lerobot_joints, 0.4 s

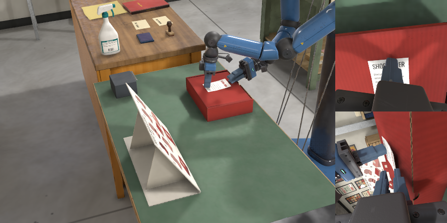R joints -32 -29 118 -63 -35 161, 441 -125 92, 96 -1 -27, -27 5 -96, 13. L joints -39 40 63 -3 -96 10, 555 -153 83, 12 -2 -99, -47 -88 -4, 0. Torso joints 664. Base. Camera 1460 1325 1094, -35 -75 -55, -89 46 -6
{"right_j1.pos": -32.0, "right_j2.pos": -29.2, "right_j3.pos": 118.4, "right_j4.pos": -63.4, "right_j5.pos": -35.2, "right_j6.pos": 161.1, "right_grip.pos": 14, "left_j1.pos": -39.1, "left_j2.pos": 39.7, "left_j3.pos": 62.7, "left_j4.pos": -3.4, "left_j5.pos": -96.2, "left_j6.pos": 10.5, "left_grip.pos": 0, "t1.pos": 664.1, "forward.pos": 0.0, "left.pos": 0.0, "turn_left.pos": 0.0}

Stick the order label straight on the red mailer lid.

{"right_j1.pos": -37.3, "right_j2.pos": -33.0, "right_j3.pos": 122.1, "right_j4.pos": -66.4, "right_j5.pos": -39.9, "right_j6.pos": 164.9, "right_grip.pos": 14, "left_j1.pos": -39.9, "left_j2.pos": 36.5, "left_j3.pos": 70.0, "left_j4.pos": -3.5, "left_j5.pos": -100.3, "left_j6.pos": 11.1, "left_grip.pos": 0, "t1.pos": 664.0, "forward.pos": 0.1, "left.pos": -0.2, "turn_left.pos": 0.0}
